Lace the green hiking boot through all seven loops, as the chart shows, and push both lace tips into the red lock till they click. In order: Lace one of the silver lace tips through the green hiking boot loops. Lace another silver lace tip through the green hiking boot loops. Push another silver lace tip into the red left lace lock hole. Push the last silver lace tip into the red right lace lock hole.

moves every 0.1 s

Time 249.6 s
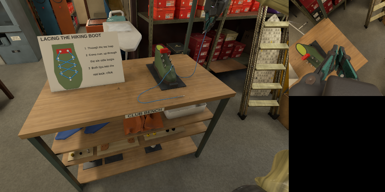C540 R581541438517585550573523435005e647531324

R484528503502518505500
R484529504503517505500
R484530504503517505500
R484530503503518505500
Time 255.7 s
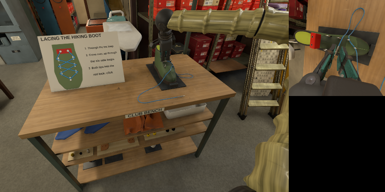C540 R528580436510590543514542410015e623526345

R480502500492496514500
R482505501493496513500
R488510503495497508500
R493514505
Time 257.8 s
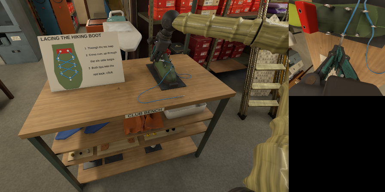C540 R514584437472591531507534406002e626536348

R475495495496499506500
R467498489495497503500
R461508483492493500500e476497516
R461519480489489498500e471501520
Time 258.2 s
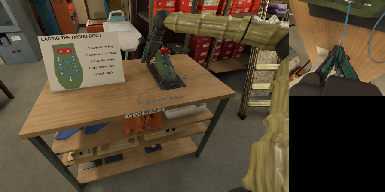C540 R502584433468592522511527404002e619534352

R464532480488487496500e468505522
R467539480488487495500e468508522
R472542482488488495500e470511521
R478540485490490496500e472512519
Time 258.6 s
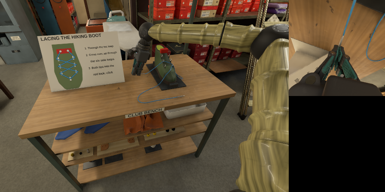C540 R488600425472596500530508405002e606537362

R489533491493493497500e483511512
R499524496496495498500e492510507
R504514500
R505508502
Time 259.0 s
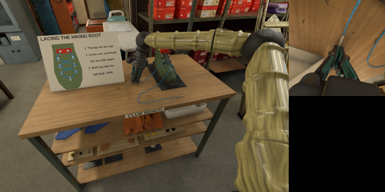C540 R486611423476597490537500407002e601541365

hold
R501500500500500500512
hold
hold
hold
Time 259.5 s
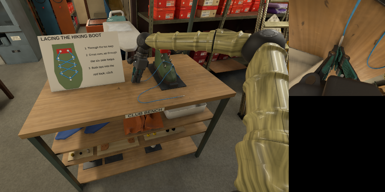C540 R487612423476597490537500407002e601541365

hold
hold
R500499500500500499500
R503497501501500496500
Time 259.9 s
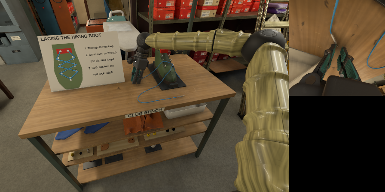C540 R487612423476597490537500407018e601541365

R506495502503500492500
R510494504505500489500
R514495505506500486500e489484499
R517497506507500484500e487485500
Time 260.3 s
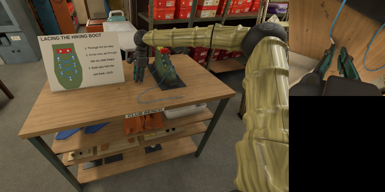C540 R491610425491600496537500407018e598535365

R517499507507500483500
R516500507506500484500
R515500506506500484500
R514500505506501486500
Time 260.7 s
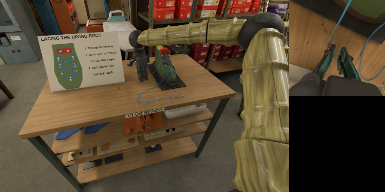C540 R499610428514599506537500407018e591529365

R510499503504500490500e490493500
R505499502502500494500e495498501
hold
hold
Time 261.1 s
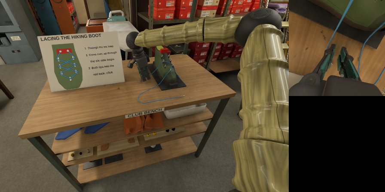C540 R501610429524597509537500407018e588527365

hold
R500498500500495500500
R499497501500489500500
R498496502500484500500
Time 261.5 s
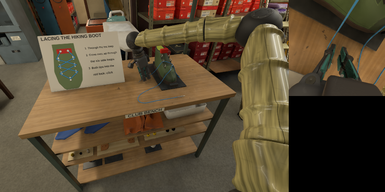C540 R501609429523597511544500410018e589526364

R497496504500482500500e505502499
R496497507500481500500e505505500
R496499508500481500500e504505500
R495499509500481500500e503503500
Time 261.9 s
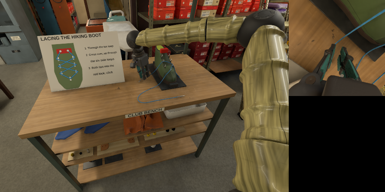C540 R500608432519597517567500426018e591527364

R494499508500480500500e503504501
R494500508501480500500e504504501
R495501508501481500497e504505501
R496503506500486500497
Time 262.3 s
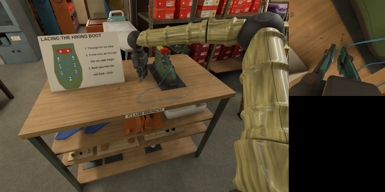C540 R497609436514596523586500449017e592530365

R497505503500491500500
R498504501500495500500
hold
hold
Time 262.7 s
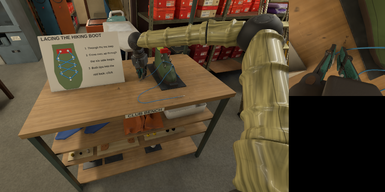C540 R497610437512597523590500457015e592531365

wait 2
R500501500
R500504500
R499505500
R499505500
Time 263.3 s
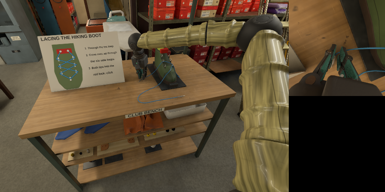C540 R497612437512597523590500457015e592531365

R499505500
R500505499
R500500500
hold
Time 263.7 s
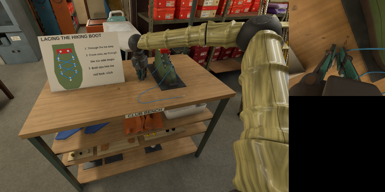C540 R497612437511597523590500457015e592531365

hold
R500500499
hold
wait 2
R499500499500500500485
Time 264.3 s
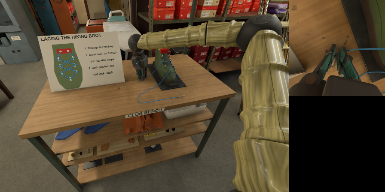C540 R497612437511597523590500457015e592531365

hold
hold
R500500500
hold
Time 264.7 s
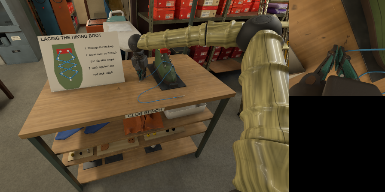C540 R497613437511597523590500457005e592531365

hold
hold
hold
hold
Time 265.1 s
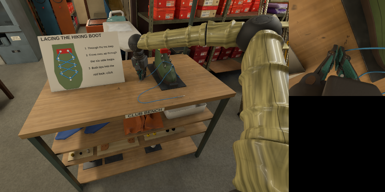C540 R497613437511597523590500457005e592531365

hold
R500499500
R500493499
R499484498501499499500
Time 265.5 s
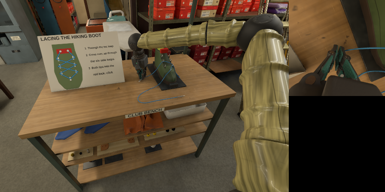C540 R497611437511597524590500457005e592530365

R497470495502496498500e501488494
R495459492503493497500e501484492
R495451489504489495500e501478489
R493448486504487494500e500475488
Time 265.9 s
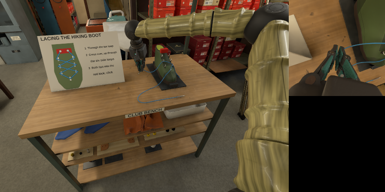C540 R495592433513594530595497469005e593523361

R492447485505486494500e501475487
R493446485505485494500e502476486
R493447484506485494500e503477485
R493447485506486495500e503478484
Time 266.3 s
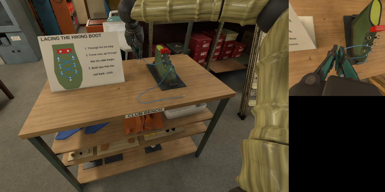C540 R492569426513590541599490491005e594513355

R493447485507486495500e504479484
R494447484507485495500e505480484
R494447484507485496500e507482484
R494446484507485497500e507484484
